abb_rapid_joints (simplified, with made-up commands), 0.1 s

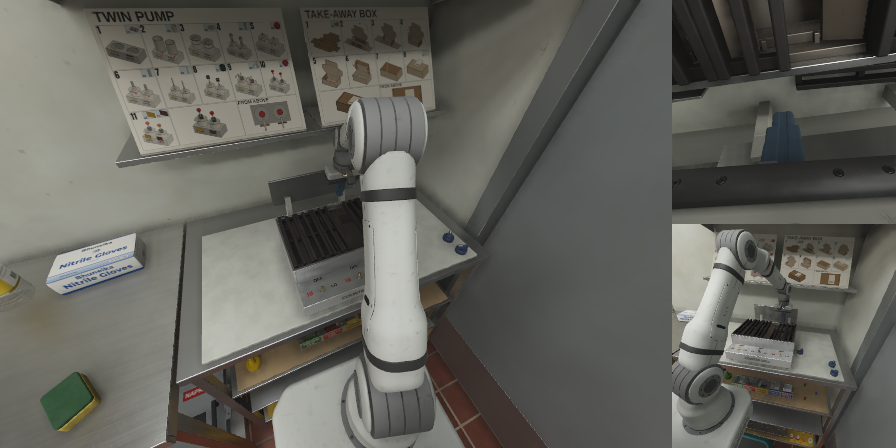R joints 14 29 90 5 48 -16, 660 -137 1038, 22 1 -98, 1 100 1, 0. Torso joints 505. Base. Camera 1 121 1542, 68 -25 -68, -35 -94 0
MoveAbsJ [14.2,29.3,90.3,4.9,48.4,-16.4], v10, fine, tool0;
g_MoveTo 0.0;
Set_torso [505.5];
Set_base [0.0,0.0,0.0];

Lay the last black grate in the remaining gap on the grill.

MoveAbsJ [13.8,33.1,89.6,2.8,49.9,-14.7], v200, fine, tool0;
Set_base [0.1,0.0,0.0];
